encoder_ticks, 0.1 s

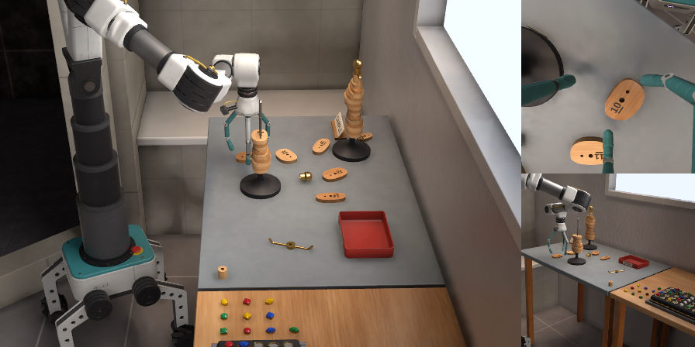R joints 50 62 -82 121 59 -77 -6, 427 -272 46, -1 0 -100, 37 93 0, 98, tips 0 -56 200, 48 28 199, -48 28 199. Torso joints 481. Base. Camera -366 -2156 1285, 34 77 -54, 91 -41 0
2614,2751,1116,3430,2721,1172,1978,98,0,-56,200,48,28,199,-48,28,199,481,0,0,2048

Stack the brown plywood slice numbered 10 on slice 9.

2592,2732,1106,3399,2695,1195,1983,99,0,-56,200,49,28,199,-48,27,199,481,0,0,2048
